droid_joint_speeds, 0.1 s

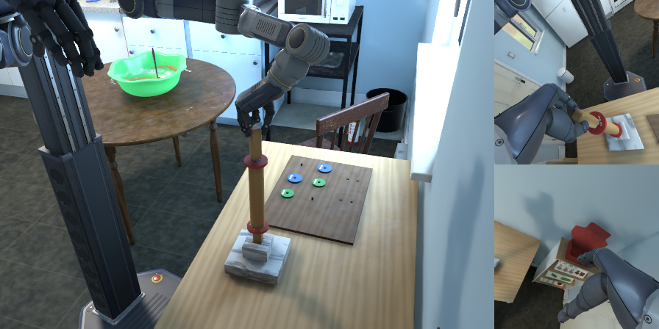R joints 54 100 -32 80 71 -115 18, 486 -340 718, 0 0 -100, 100 0 0, 96, tips 15 -12 123, 21 106 124, 4 106 125, -13 107 122, -28 104 102. L joints -1 87 -82 22 113 -111 -121, 549 45 419, 1 0 -100, 86 51 0, 11, tips 21 -29 124, 15 -63 126, 7 -45 63, -10 -43 56, -22 -41 51. Torso joints 838. Base. Camera 1034 -708 933, -46 69 -56, 84 54 -4

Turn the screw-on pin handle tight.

[0.00, 0.00, 0.00, 0.00, 0.00, 0.00, 0.00, 0.00, 0.000, 0.000, 0.000, 0.000, 0.000, 0.000, 0.000, 0.000, 0.000, 0.000, 0.000, 0.000, 0.000, 0.000, 0.000, 0.01, 0.00, 0.00, 0.01, 0.00, 0.00, 0.01, 0.87, 0.001, 0.013, 0.000, -0.001, -0.014, 0.001, 0.000, 0.000, 0.000, 0.000, 0.000, 0.000, 0.000, 0.000, 0.000, 0.000, 0.000, 0.000, 0.00]
